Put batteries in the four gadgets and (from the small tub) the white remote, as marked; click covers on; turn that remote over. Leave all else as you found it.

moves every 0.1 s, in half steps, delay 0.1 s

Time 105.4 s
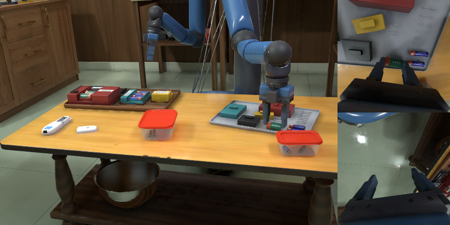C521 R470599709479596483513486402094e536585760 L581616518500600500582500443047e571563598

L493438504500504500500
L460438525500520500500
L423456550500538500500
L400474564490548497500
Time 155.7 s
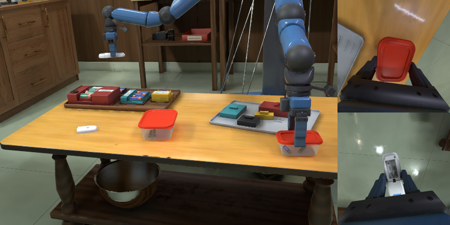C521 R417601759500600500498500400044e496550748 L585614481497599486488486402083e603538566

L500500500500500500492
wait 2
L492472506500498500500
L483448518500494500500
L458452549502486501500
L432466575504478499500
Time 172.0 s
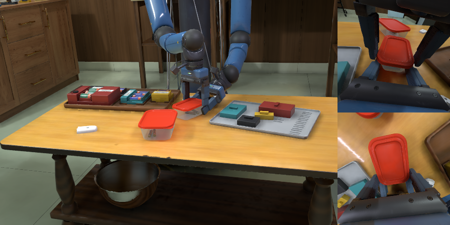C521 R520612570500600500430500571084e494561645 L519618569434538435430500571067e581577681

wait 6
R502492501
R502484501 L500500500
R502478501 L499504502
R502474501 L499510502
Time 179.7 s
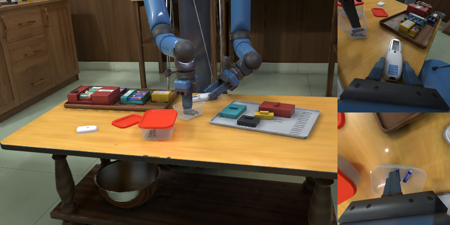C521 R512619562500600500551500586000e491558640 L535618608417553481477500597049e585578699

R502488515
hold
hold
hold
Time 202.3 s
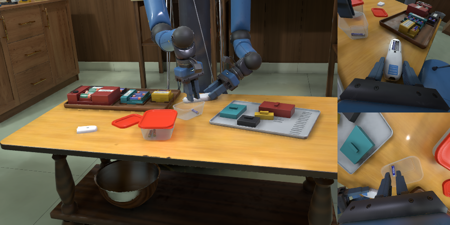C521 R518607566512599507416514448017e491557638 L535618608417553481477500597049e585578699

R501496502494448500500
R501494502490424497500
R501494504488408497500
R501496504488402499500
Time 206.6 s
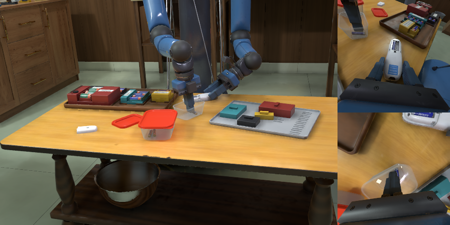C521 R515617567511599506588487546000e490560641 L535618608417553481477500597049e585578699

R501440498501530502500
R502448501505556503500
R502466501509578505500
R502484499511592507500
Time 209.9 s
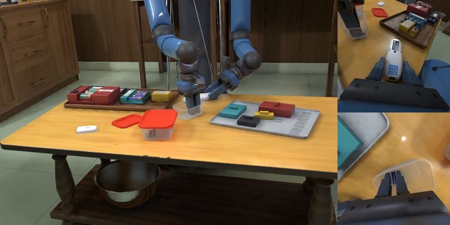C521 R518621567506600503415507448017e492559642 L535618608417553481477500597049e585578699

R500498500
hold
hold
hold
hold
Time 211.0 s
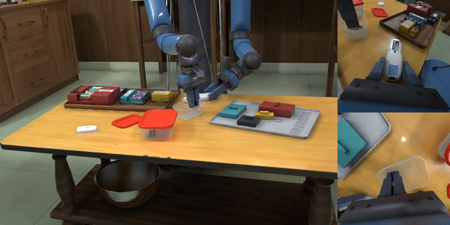C521 R518611567506600503415507448009e492559642 L535618608417553481477500597049e585578699

R501442513499458498500
R500472525495420495500
R500494533493404494500
R500504533493400494500
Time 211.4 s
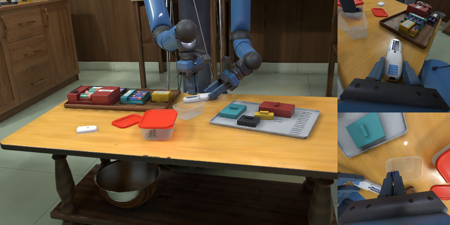C521 R518602571508600503450506413009e492562645 L535618608417553481477500597049e585578699

R500506531492398492500
R500504531492400492500
R500504531489400493500
R500504531489400493500
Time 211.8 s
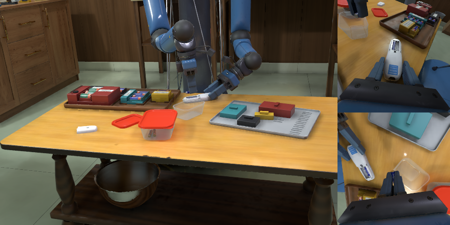C521 R518604579512599503533499406009e490566651 L535618608417553480477500597049e585578699

R500506531489400493500
R500506531487400493500
R500504531487398493500
R500504531487398493500
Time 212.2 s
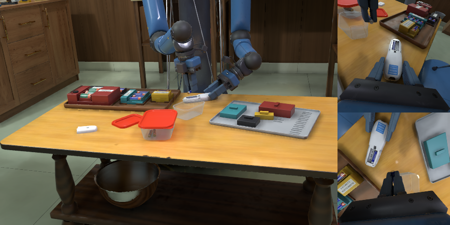C521 R518605585514599504584490447009e488569656 L535618608417553480477500597049e585578699

R500504531485400494500
R500506531485400494500
R500508531486400492500
R500508531484402492500
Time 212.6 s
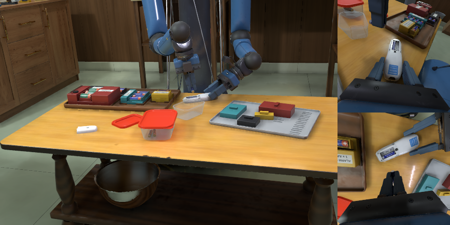C521 R519606592517598505596483521009e487572662 L535618608417553480477500597049e585578699

R498510531483402493500
R500510531483400493500
R500510531481400493500
R500512531481402493500
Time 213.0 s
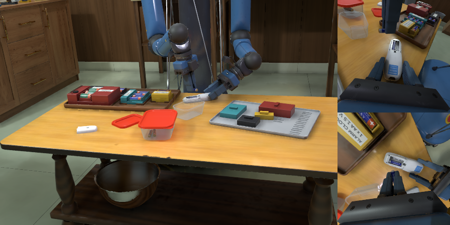C521 R518608599519598505554486583009e485574669 L535618608417553480477500597049e585578699

R500512531481402493500
R501510529482406491500
R500508523485424494500
R498506516489446495500
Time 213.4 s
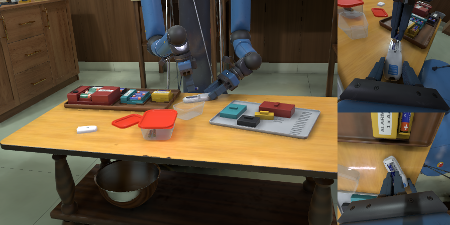C521 R519611605521598505490497599009e483576675 L535618608417553480477500597049e585578699

R500502508494470498500
R499500502498490499500
hold
R500500500
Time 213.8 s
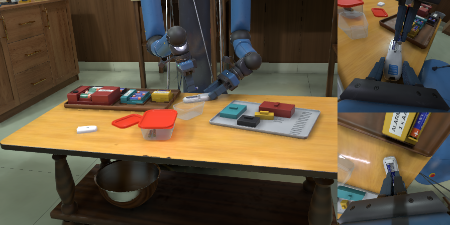C521 R518611606521598506477499597009e483576676 L535618608417553480477500597049e585578699

hold
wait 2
R500512500498500499500
R500524500
R499526502
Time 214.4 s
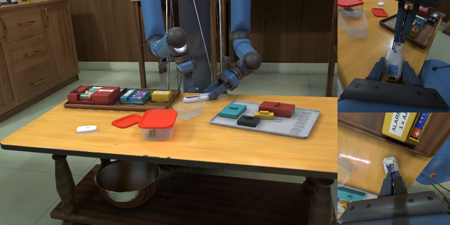C521 R518614606522597505477500597009e482576677 L535618608417553480477500597049e585578699

R499520502500500500510
R500510500500500500505
R500504500
hold
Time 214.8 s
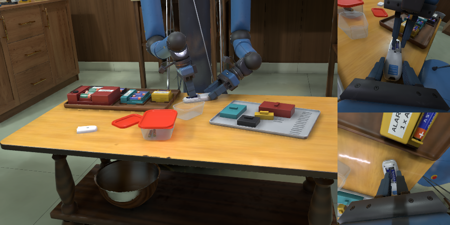C521 R518617606522597505477500597014e482576678 L535618608417553481477500597049e585578699

hold
hold
R514496504
R527494507
R535492507
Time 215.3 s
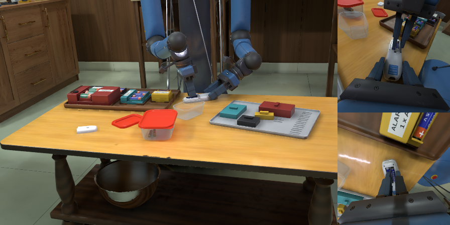C521 R520616607522597505477500597014e483576678 L535618608417553481477500597049e585578699

R535492507
R533492509
R527494507
R516496502
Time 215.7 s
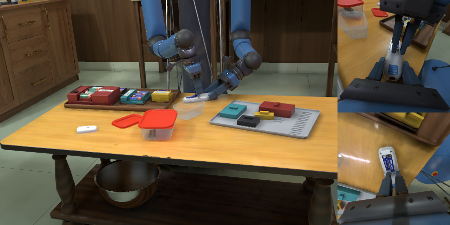C521 R528614608521598505477500597014e485576677 L535618608417553481477500597049e585578699

hold
hold
R499500502501500498486
hold
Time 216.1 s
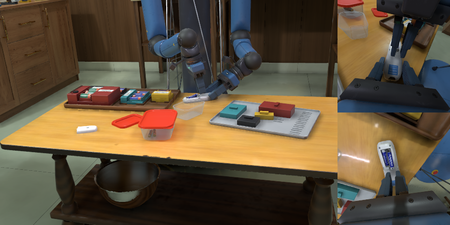C521 R529614608522597505477500597014e485576677 L535618608417553481477500597049e585578699

hold
hold
R498498499499500502500
R494500498498500506500
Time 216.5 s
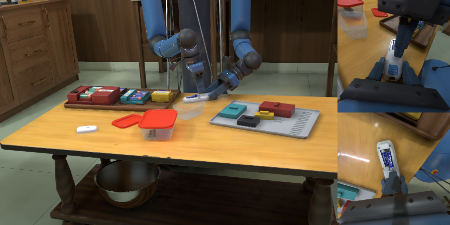C521 R529614609522597505477500597000e485576677 L535618608417553481477500597049e585578699

R488502497497500512500
R486502496497500512500
R488504497497500512500
R488506497497500512500
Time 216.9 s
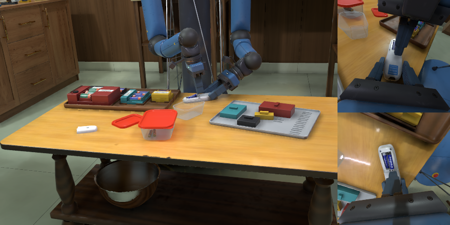C521 R527615608515599503477500597000e485576677 L535618608417553480477500597049e585578699

R486508496497500512500
R488508497
R492512500
R494514500
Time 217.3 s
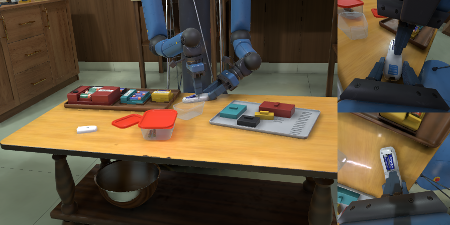C521 R526616608510600501477501597000e486576677 L534618608417552480477500597049e585578699

R496514501
R501504502
R507496504
R508486502
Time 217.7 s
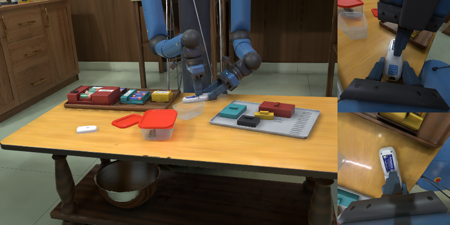C521 R526617608509600502477501597000e486576677 L534618608417553481477500597049e585578699

R506480502
R504486501
hold
hold
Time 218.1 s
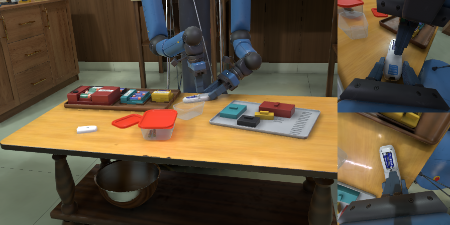C521 R527614608509600501477501597000e486576676 L535618608417553480477500597049e585578699

hold
hold
R485502494498500506500
R470506488497500510500
R463508484499500512500
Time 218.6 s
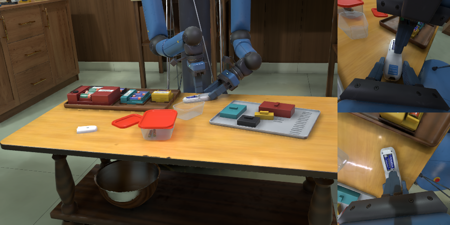C521 R524615607505600501477501597000e486576676 L535618608417553480477500597049e585578699

R466508487499500512500
R479510492
R492514498
R500516500
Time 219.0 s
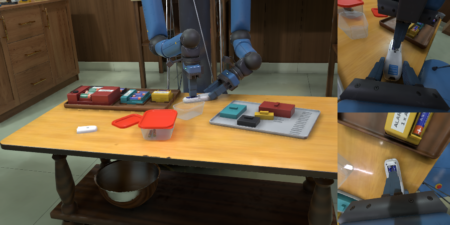C521 R519617605500600500477500597000e486575675 L535618608417553480477500597049e585578699

R502518501
R499514502
hold
hold
R499482502 L500500500500500500515
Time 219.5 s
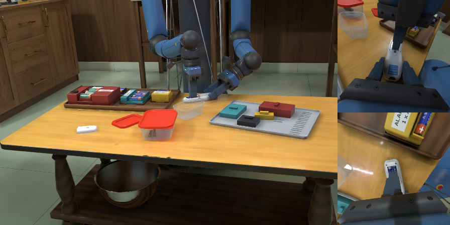C521 R519618605500600500477500597000e486575676 L535618608417553480477500597049e585578699

R493454502498502499500
R463436509489512495500
R425438517481522493500 L504498501
R403448522479526492500 L523484506
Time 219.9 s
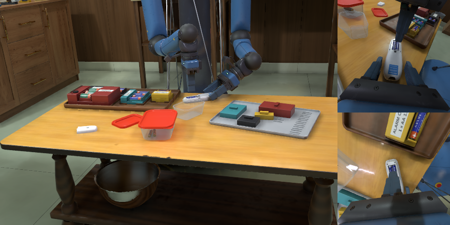C521 R511606607503600492485508599000e482577681 L535618608417553480477500597064e585578699

R399456523483528495500 L547468508499502498460
R416468521486524496500 L566460501490510491500
R442478516488516497500 L572464486480522482500
R469490506494508500500 L566476462463540467500
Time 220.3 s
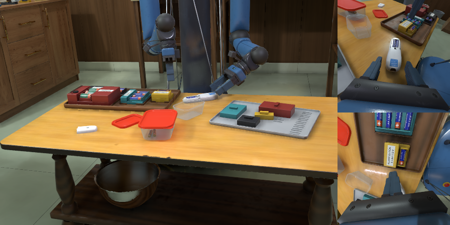C521 R495599611504598481501519598000e477578693 L546612609419556482482506598064e584578697

L560488439450554456500
R498500499 L558494429446562453500
L556494428451568452500
L556494428455570453500
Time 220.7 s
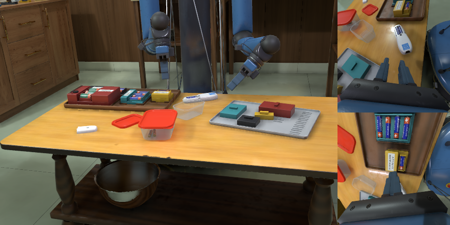C521 R492599611503598479503520598000e477578693 L561609594436576490537542583024e587577678

L559494427458574456500
L559494427462578457500
L559492427468580456500
L561492425474582456500
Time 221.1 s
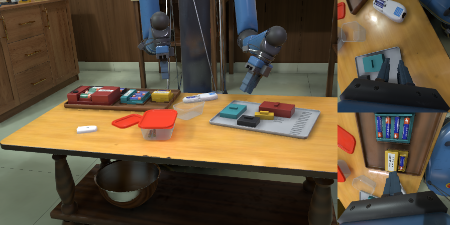C521 R492599611503598479503520598000e477578693 L572608579457590495582541540024e588571657

L562492423478584459500
L563494426484586460500
L561494427489582462500
L549494441494566467500
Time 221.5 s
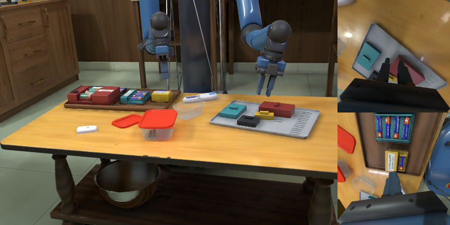C521 R492599611503598479503520598000e477578693 L587606561489599501595511470024e588561639

L534496457496548476500
L518498478497526487500
hold
hold
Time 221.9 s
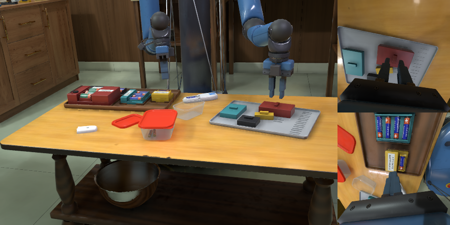C521 R492599611503598479503520598000e477578693 L592606555500600500586500449024e588558634

hold
hold
L501518498500502500500
L501536498
L500536500
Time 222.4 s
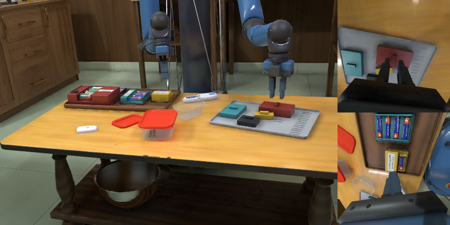C521 R492599611503598479503520598000e477578693 L592610555500600501586500448024e588558634

L500528500
L500514500
hold
hold
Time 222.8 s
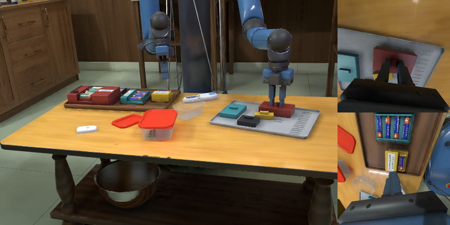C521 R492599611503598479503520598000e477578693 L592613555500600500586500448024e588558634

L499500502499502502476
hold
L502500501500500500500
hold
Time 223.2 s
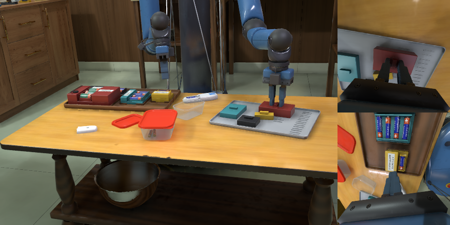C521 R492599611503598479503520598000e477578693 L592613555500600500585500448011e588558635

L500500500
hold
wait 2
L500480500
L500458500
